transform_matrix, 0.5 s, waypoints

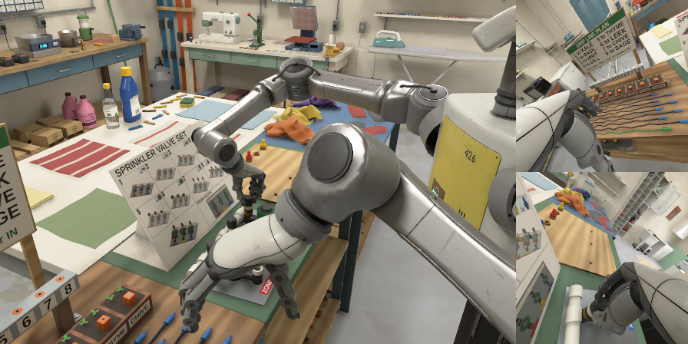R 547 -348 927, 0 0 -100, -79 -61 0, 18, tips 16 33 134, 26 68 135, 6 67 135, -11 47 60. L 561 334 1179, 0 0 -100, -100 0 0, 104, tips 9 10 133, 25 -112 135, 7 -113 135, -11 -113 131. Base. Camera 560 716 1567, -4 -89 -46, -100 4 1
right matrix: 0.608 -0.794 -0.002 0.547 -0.794 -0.608 0.002 -0.348 -0.003 0.000 -1.000 0.927; gripper: 0.018; thumb: 0.016 0.033 0.134; index: 0.026 0.068 0.135; middle: 0.006 0.067 0.135; ring: -0.011 0.047 0.060
left matrix: 0.000 -1.000 -0.002 0.561 -1.000 0.000 0.001 0.334 -0.001 0.002 -1.000 1.179; gripper: 0.104; thumb: 0.009 0.010 0.133; index: 0.025 -0.112 0.135; middle: 0.007 -0.113 0.135; ring: -0.011 -0.113 0.131
base: 0.000 0.000 0.000

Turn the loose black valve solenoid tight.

right matrix: -0.421 -0.907 0.003 0.545 -0.907 0.421 0.001 -0.349 -0.002 -0.002 -1.000 0.928; gripper: 0.004; thumb: 0.018 0.059 0.125; index: 0.023 0.054 0.130; middle: 0.006 0.056 0.130
left matrix: 0.000 -1.000 -0.001 0.560 -1.000 0.000 0.001 0.334 -0.001 0.001 -1.000 1.179
